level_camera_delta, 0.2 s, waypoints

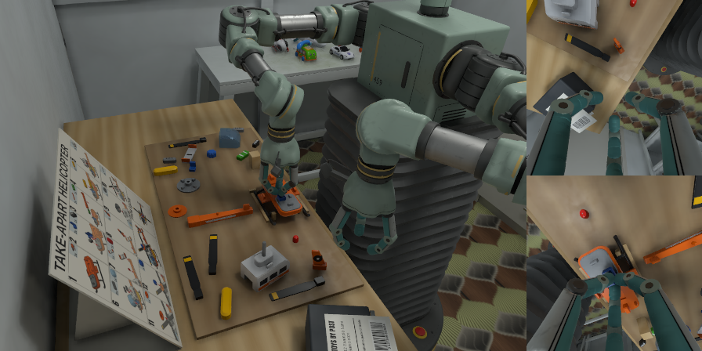R 48 600 779, 1 100 1, -79 0 61, 2, tips 0 -8 147, 7 4 146, -9 6 147. L 186 528 535, -1 100 0, 21 0 98, 38, tips 0 27 147, 23 -14 147, -23 -13 147. Base. Camera 686, 1 58 81, 100 -2 0

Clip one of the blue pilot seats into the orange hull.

R500501500500500500498t500506497i496498498m507495496 L500500500500500500501t500500500i500500500m500500500 B500500500
